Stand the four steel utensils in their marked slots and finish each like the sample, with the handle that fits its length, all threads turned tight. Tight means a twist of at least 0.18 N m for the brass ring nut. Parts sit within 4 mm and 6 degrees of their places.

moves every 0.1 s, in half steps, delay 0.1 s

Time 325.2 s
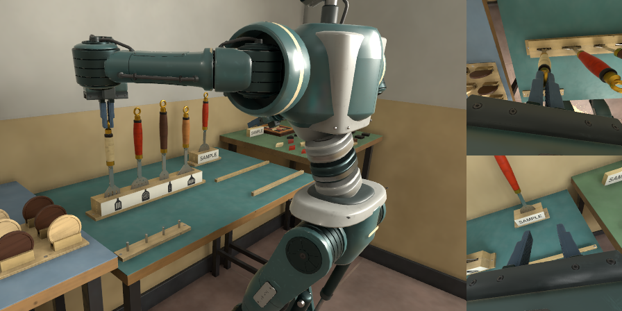C518 R522576601439548563572500570042e627529574 L411562496500600500581500558006e434514425

L500500500500386500500
L500500500500382500500e499500498
L500500500500382500500
L500500500500382500500
L500500500500382500500e499498498
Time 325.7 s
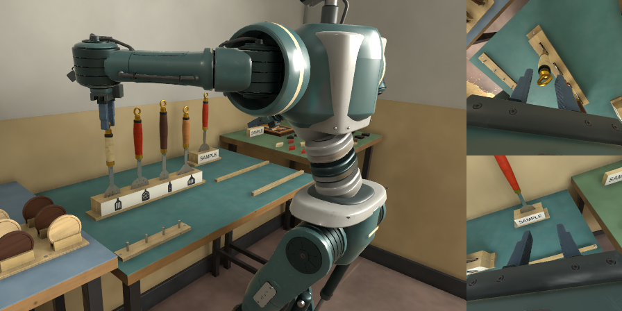C518 R522576601439548563572500570042e627529574 L411562496500600500489500599039e434513425

L500500500500382500500
L500500500500382500500
L500500500500382500500e499500498
L500500500502382499500
L500500500502382499500
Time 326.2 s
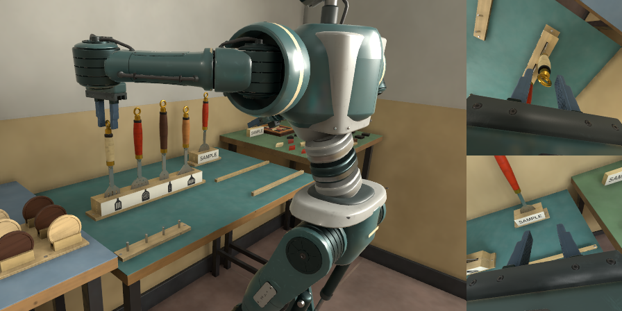C518 R522576601439548563572500570042e627529574 L411562496500600500406500534039e434513425

L500500500500382500500e498498501
L500500500500384500500
L500500500500384500500
L500500500499382498500e498498501
L500500500500382500500
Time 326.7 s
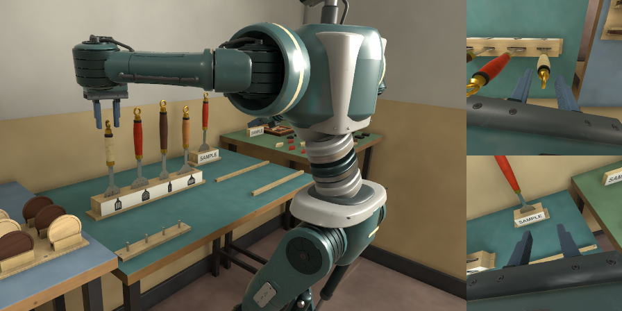C518 R522576601439548563572500570042e627529574 L411562496500600500427500432039e434514425

L500500500500382500500
Re500502500 L502500499502382499500e499498498
L500500500502382499500
L500500500500382500500
L500500500500382500500
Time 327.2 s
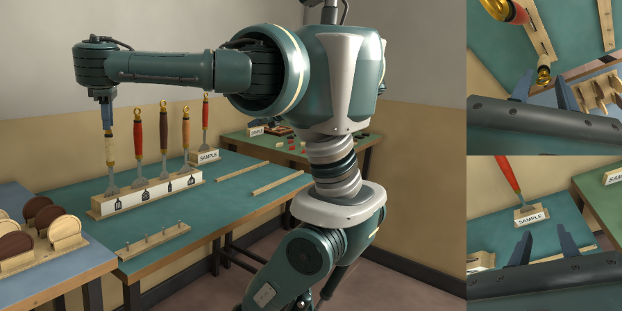C518 R522576601439548563572500570042e627529574 L411562496501600500529500404039e434513425

L500500500500382500500e498498501
L500500500500382500500
L500500500500382500500
L500500500502390499500e499498498
L500500500502432499500
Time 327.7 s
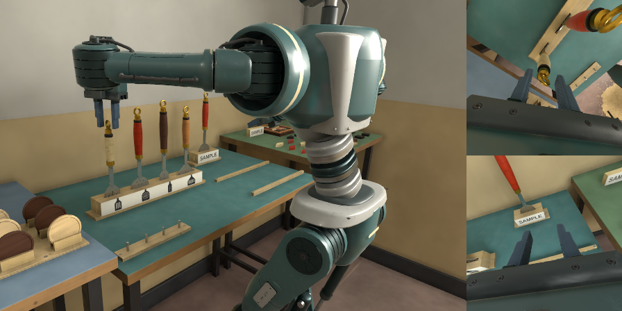C518 R522576601439548563572500570042e627529574 L411562496501600500598499482039e434514425

L500500500500476500500
hold
hold
L500500500500504500461
L500500500500514500500
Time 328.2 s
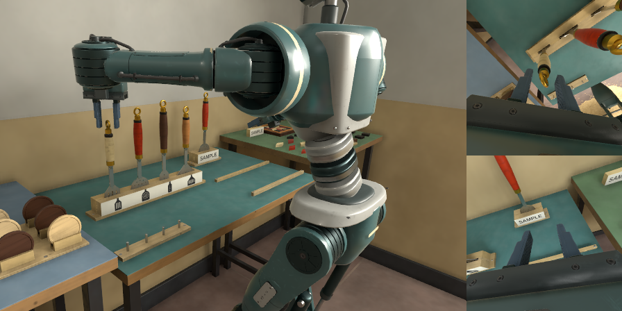C518 R522576601439548563572500570042e627529574 L411563496501600500600499502037e434514425

L500500500500554500500
L500500500500596500500
L500500500500614500500
L500500500498616501500e498496501
L498500501501618502500
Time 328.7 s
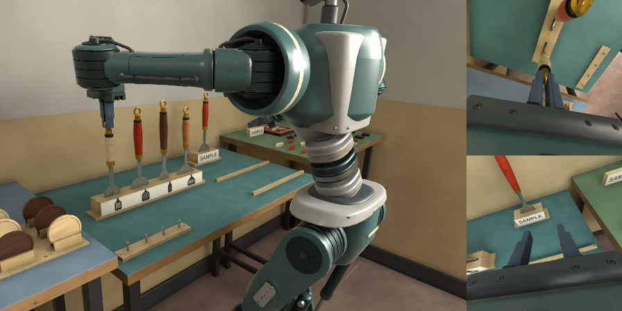C518 R522576601439548563572500570042e627529574 L411562496501600500577499436006e434514425

L497500499500614500500
L500500500500586500500
L500500500501556502500
L500500500501542502500e499494498
L498500501500538500500
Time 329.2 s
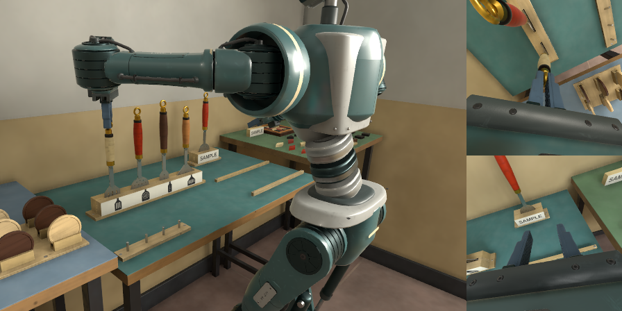C518 R522576601439548563572500570042e627529574 L411562496501600500508500400006e434514425

L498500501500538500500
L500500500501544502500
L500500500501572502500
L500500500501600502500
L501500502501614502500e498496501
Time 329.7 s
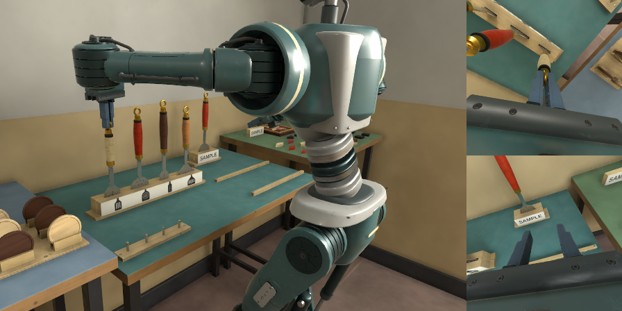C518 R522576601439548563572500570042e627529574 L411563496501600500456501410006e434514425

L501500502501618502500
L501500502500618500500
L501500502500618500500
L501500502501618502500e499496498
L500500500501618502500
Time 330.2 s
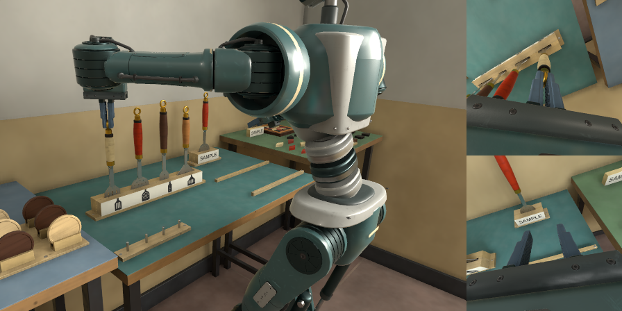C518 R522576601439548563572500570042e627529574 L411563496501600500400501498006e434514425

L500500500500618500500
L500500500500618500500
L502500499500618500500e498496496
L502500499500618500500
L500500500500618500500
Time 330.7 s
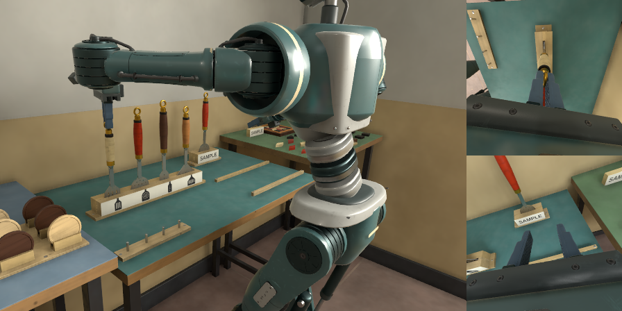C518 R522576601439548563572500570042e627529574 L411563496500600500454500589006e434513425

L499500498500618500500
L499500498500618500500e498498496
L499500498500618500500
L500500500500618500500
L500500500500610500500e499498498
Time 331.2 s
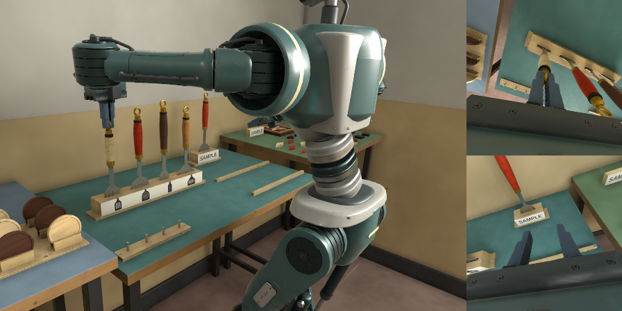C518 R522576601439548563572500570042e627529574 L411563496501600500559500581006e434513425

L500500500500570500500
hold
hold
L500500500500500500500
L500500500500500500533
L500500500500496500500
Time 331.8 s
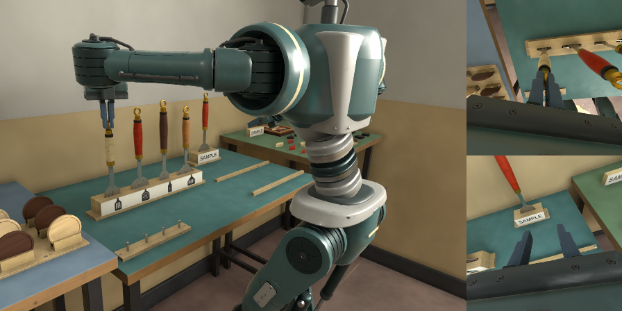C518 R522576601439548563572500570042e627529574 L411563496501600500587499550006e434513425

L500500500500486500500
L500500500500446500500
L500500500500406500500
L500500500500386500500e499498498
L500500500500382500500
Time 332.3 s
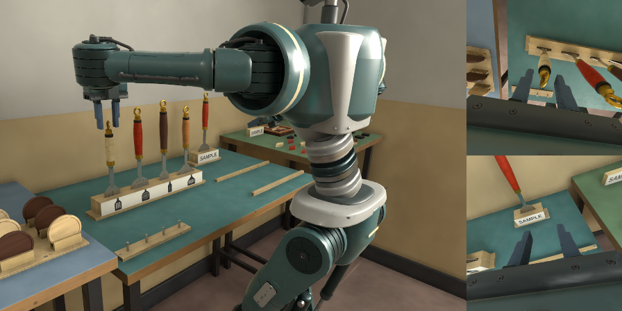C518 R522576601439548563572500570042e627529574 L411563495501600500561500579039e434514425

L500500500500382500500
L500500500500382500500e498498501
L500500500500382500500
L500500500500382500500
L500500500500382500500e498498501
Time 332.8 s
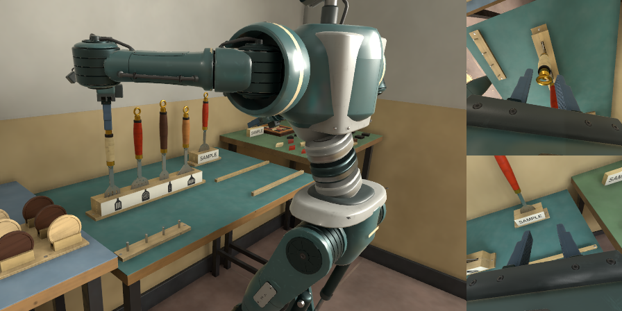C518 R522576601439548563572500570042e627529574 L411563496500600500457500590039e434513425

L500500500500382500500
L500500500500382500500
L500500500500384500500e499500498
L500500500502384499500
L500500500502382499500
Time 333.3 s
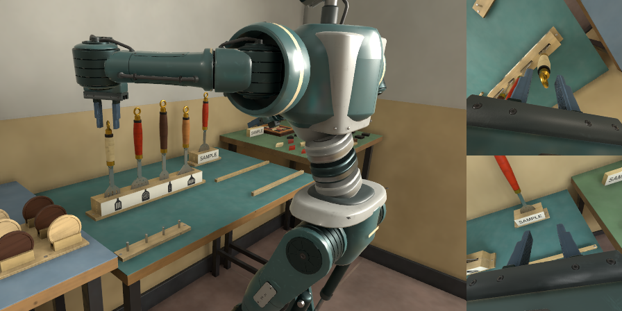C518 R522576601439548563572500570042e627529574 L411563496500600500400500502039e434514425

L500500500500382500500e498498501
L501500502500382500500
L501500502500382500500
L500500500499382498500e499498498
L500500500502382499500
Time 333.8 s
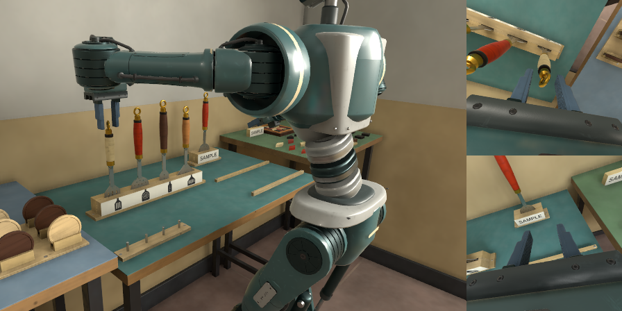C518 R522576601439548563572500570042e627529574 L411563496500600500454500411039e434514425

L500500500502382499500
L499500498500382500500e499500498
L498500501500382500500
L500500500500382500500
L500500500500382500500e499498498
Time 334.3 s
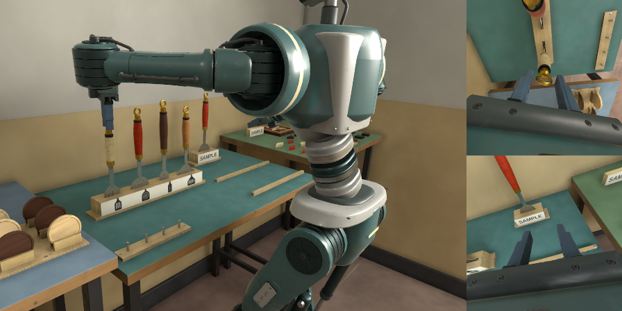C518 R522576601439548563572500570042e627529574 L411563496500600500559500419039e434514425

L500500500500382500500
L500500500500390500500
L500500500500432500500
L500500500502476499500
hold
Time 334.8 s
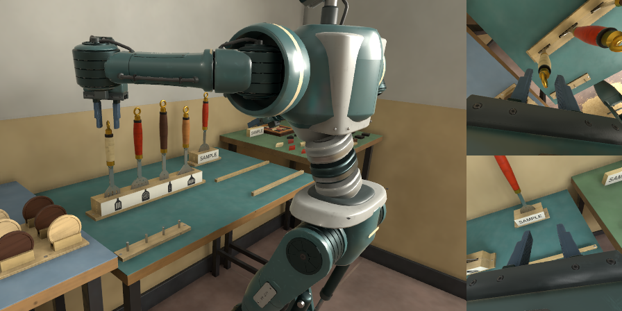C518 R522576601439548563572500570042e627529574 L411563496500600500600500501039e434514425

hold
L500500500498504501461
L500500500498514501500
L500500500500554500500e499494498
L500500500500596500500
